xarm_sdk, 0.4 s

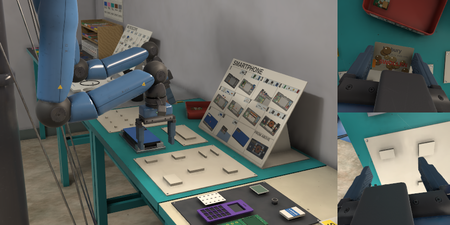R 329 -196 68, 0 0 -100, 100 0 0, 94. L 578 246 68, 37 -9 -92, -24 -97 0, 78. Base. Camera -170 -1396 585, 39 87 -31, 91 -41 0
right.set_servo_cartesian([328.7, -195.8, 67.9, 179.8, 0.2, 90.1])
right.set_gripper_position(850)
left.set_servo_cartesian([577.9, 246.0, 68.4, -179.8, -22.6, -13.9])
left.set_gripper_position(708)
base.move(0.0, 0.0, 0.0)

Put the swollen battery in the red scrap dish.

right.set_servo_cartesian([328.6, -196.0, 67.9, 179.8, 0.2, 90.1])
left.set_servo_cartesian([663.0, 200.3, 65.7, -180.3, -22.9, -21.0])
left.set_gripper_position(686)
base.move(0.1, 0.0, 0.0)
